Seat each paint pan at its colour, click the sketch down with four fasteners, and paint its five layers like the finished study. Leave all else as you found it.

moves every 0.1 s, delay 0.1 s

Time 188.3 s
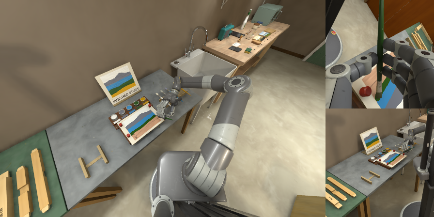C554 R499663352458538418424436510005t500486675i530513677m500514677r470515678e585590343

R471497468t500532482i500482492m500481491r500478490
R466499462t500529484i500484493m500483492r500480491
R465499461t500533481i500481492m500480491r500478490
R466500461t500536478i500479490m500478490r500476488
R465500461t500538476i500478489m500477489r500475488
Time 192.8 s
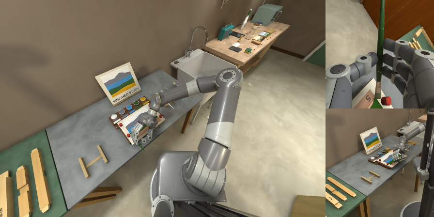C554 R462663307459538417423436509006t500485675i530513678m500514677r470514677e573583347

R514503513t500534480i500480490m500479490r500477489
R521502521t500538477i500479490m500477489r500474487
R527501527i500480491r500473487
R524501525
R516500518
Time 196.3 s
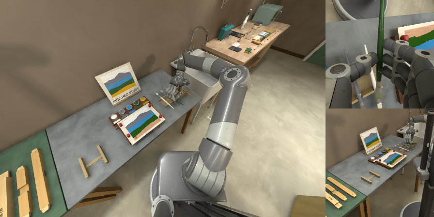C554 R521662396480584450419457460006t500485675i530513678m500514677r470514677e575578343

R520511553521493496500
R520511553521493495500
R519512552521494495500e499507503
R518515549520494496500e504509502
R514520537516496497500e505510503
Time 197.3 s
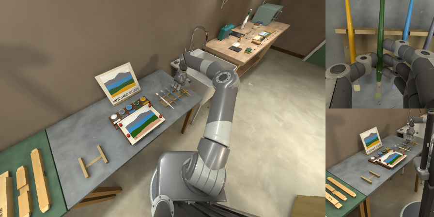C554 R535679434494600494425491434006t500485675i530513678m500514677r470514677e572587348

R500500500t500527487i500485494m500484493r500482492
hold
Ri500484493
hold
R500503500
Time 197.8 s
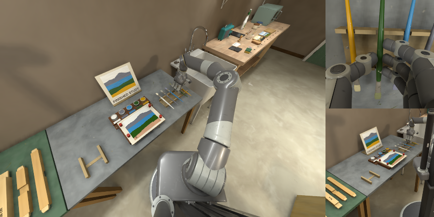C554 R535680435494600495425492434006t500485676i530513678m500514677r470514677e573587348

R500510500
R500514500
R500513500
R500508500t500514494i500492497m500492497r500491497
R500503499t500500499i500499500m500499500r500499500
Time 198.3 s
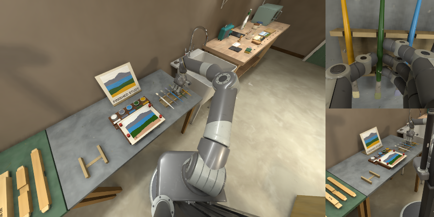C554 R535685435494600495425492434006t500485676i530513678m500514677r470514677e573589349

Rt500499500i500501500m500501500r500501500
Rt500498500i500503500m500503500r500503500
Rt500497500i500504500m500504500r500504500
Rt500494500i500508500m500506500r500506500
Ri500508500
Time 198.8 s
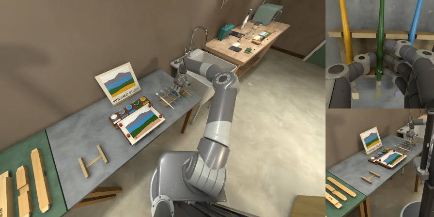C554 R535686434494600495425492434014t500481676i530516678m500517678r470518678e573590349

Ri500506500r500502500
hold
hold
R500496500i500499500
R501488501
R508482507r500501501
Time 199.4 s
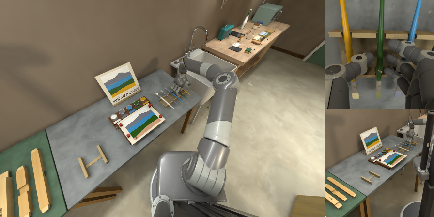C554 R535685434494600495425492434022t500476676i530523678m500521678r470521678e573589349

R521483518
R526489522
R521496519
R511499511
R503501504500500499500
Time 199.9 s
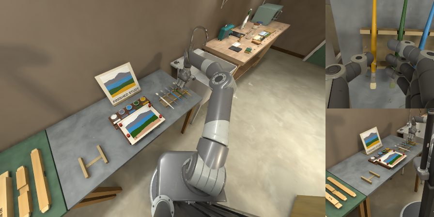C554 R544678442494600495425492434022t500476676i530522678m500521678r470522679e569592351

R501500501
hold
hold
R500504500
R500508500
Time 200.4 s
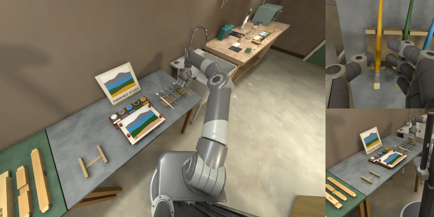C554 R545678444494600495425492434022t500476676i530522678m500521678r470522679e568593352

R500512500
R500514500t500505500i500496500m500497501r500495500
R500513500i500495500m500496501r500494500
R500509500t500505500i500495500m500495500r500494499e503507501
R500504500t500506500i500495500m500494500r500494500
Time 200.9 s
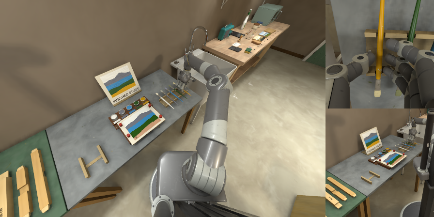C554 R545684444494600495425492434018t500479676i530519678m500520679r470519679e568596352

Rt500505500i500495500m500494500r500494500
Rt500505500i500495500m500494500r500495500
Rt500508497i500496498m500496498r500495498
Rt500524488i500488495m500488494r500488494
Rt500538477i500480491m500480490r500480490
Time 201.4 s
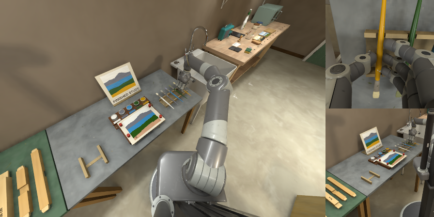C554 R545685444494600495425492434008t500483677i530514678m500514679r470513679e569597352

R500499500t500541473i500478489m500477489r500477489
R500492500i500477489r500477489
R499483499m500477489
R494472496498501501500
R486465491496503502500
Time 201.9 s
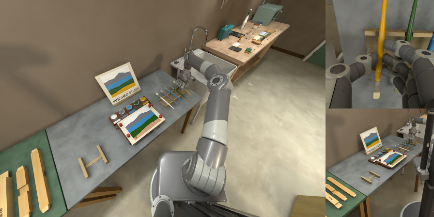C554 R545680443494600495425492434005t500485675i530514678m500514678r470513678e569595352

R472470482490507504500
R458480474483510507500
R451487471480511508500
R450490469480512508500e480513510
R451491467480512508500e486512507
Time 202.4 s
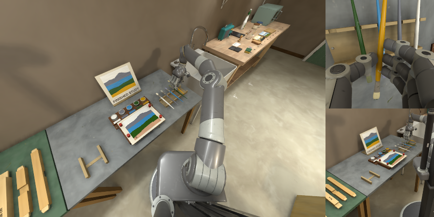C554 R525667431481594472418469452005t500485675i530514678m500514678r470513678e560591353

R451492467480512508500e490511505
R450492468480512508500
R450492468480511509500
R451491467480511509500
R451491467481512508500
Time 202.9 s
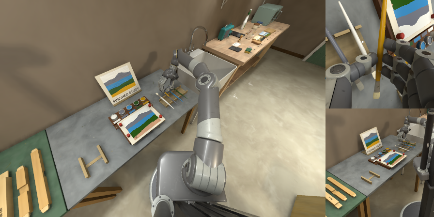C554 R498662413460575448417446486005t500485675i530514678m500514678r470513678e555596356

R451492467481512508500
R451492467480512509500e516515500
R452493468480512509500
R456495470482511508500
R468505478488508506500
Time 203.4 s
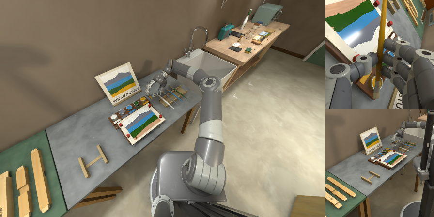C554 R471657395439547436427436524005t500485675i530514678m500514678r470513678e561601356

R482516488493505504500
R493519496497503502500
R498516499
R500508499
R499503499
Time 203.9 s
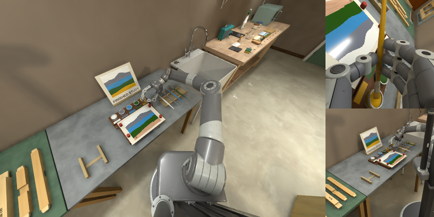C554 R464663390433538437432436535005t500485675i530514678m500514678r470513678e564608356

R500502500
hold
R500500501t500538476m500476489r500475488
R500493501499500500500
R500486497
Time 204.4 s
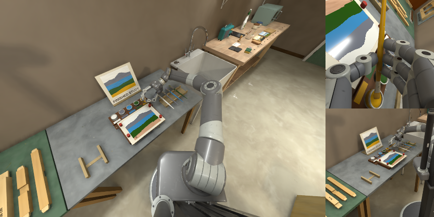C554 R464663390432538437432436534005t500485675i530514678m500514678r470513678e564608356

R500482483499498500500
R501482467500496500500
R502488454500494500500e522483489
R502495446500493500500e522487489
R502499444499493500500
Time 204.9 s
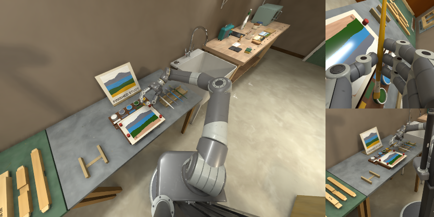C554 R464656374437538433430436530005t500485675i530514678m500514678r470513678e571600353

R501499443499493500500
R501500442500493500500
R502500443500493500500
R502499443500493500500
R501499443500493500500
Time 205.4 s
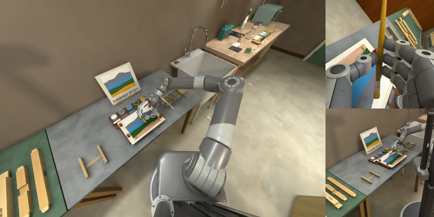C554 R465655342445538425426436522005t500485675i530514678m500514678r470513678e580593347

R501500443500493500500
R501500444500492500500e505495496
R501501446499492500500
R500504450499493500500
R498512464
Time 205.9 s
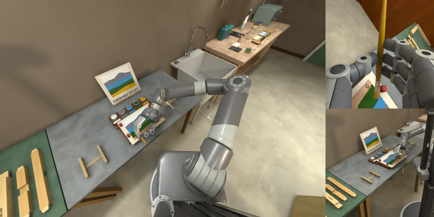C554 R466656312456537418424436512005t500485675i530514678m500514678r470513678e583589344

R497519480
R498519492
R500515499
R506508506501499500500
R514503513
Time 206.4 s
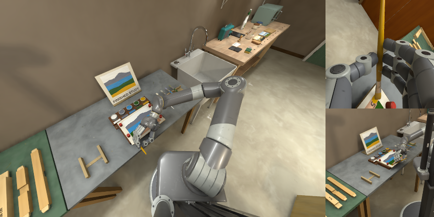C554 R465664304458537417424436510005t500486675i530513678m500514678r470514678e581593346

R520502520
R524501525r500472486
R526501528
R527501530
R528501532
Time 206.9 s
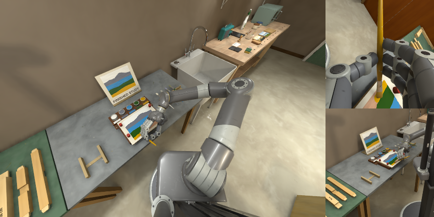C554 R477664315458538417425435509005t500486675i530512677m500514678r470515679e588592342

R529501534
R528501531
R528501527
R528500524
R528500524
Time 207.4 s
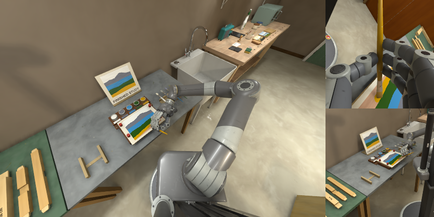C554 R492664331458537417425435509005t500486675i530512677m500514678r470515679e593592339

R529501524
R529501522
R524501519
R518499516
R509495508
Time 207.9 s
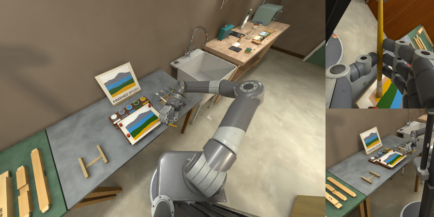C554 R506664342458538417425435509005t500486675i530512677m500514678r470515679e596592337

R499490499
R483492483
R469497469e499497500
R463499463
R464499463
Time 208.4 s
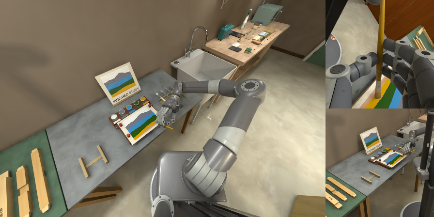C554 R498661334459538417424436509005t500485675i530513677m500514678r470514678e595590336

R464500463
R463500463
R463499463
R463499462
R463500462
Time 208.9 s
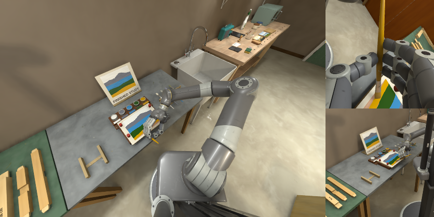C554 R478661314459538417423436509005t500485675i530513677m500514678r470514678e589589340

R465501465
R479506479
R494510494
R506507506
R514503513500501500500t500537477m500476488
